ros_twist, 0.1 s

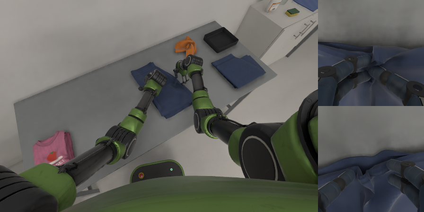R 671 -262 51, -1 0 -100, -90 -44 1, 46, tips 0 -32 146, 12 31 147, -12 31 146. L 594 -59 63, -1 0 -100, 93 37 0, 0, tips 0 5 141, 12 -8 144, -12 -6 144. Base. Camera 96 -13 883, 43 -8 -90, -18 -98 0

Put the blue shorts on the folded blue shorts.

right_twist: {linear: {x: 0.018, y: -0.042, z: -0.020}, angular: {x: 0.11, y: 0.06, z: -0.03}}
right_gripper: {position: 0.046}
right_thumb: {thumb_x: 0.000, thumb_y: 0.000, thumb_z: 0.000}
right_index: {index_x: 0.000, index_y: 0.000, index_z: 0.000}
right_middle: {middle_x: 0.000, middle_y: 0.000, middle_z: 0.000}
left_twist: {linear: {x: 0.000, y: 0.000, z: 0.000}, angular: {x: 0.00, y: 0.00, z: 0.00}}
left_gripper: {position: 0.000}
left_thumb: {thumb_x: 0.000, thumb_y: 0.000, thumb_z: 0.000}
left_index: {index_x: 0.000, index_y: 0.000, index_z: 0.000}
left_middle: {middle_x: 0.000, middle_y: 0.000, middle_z: 0.000}
cmd_vel: {linear: {x: 0.000, y: 0.000}, angular: {z: 0.00}}
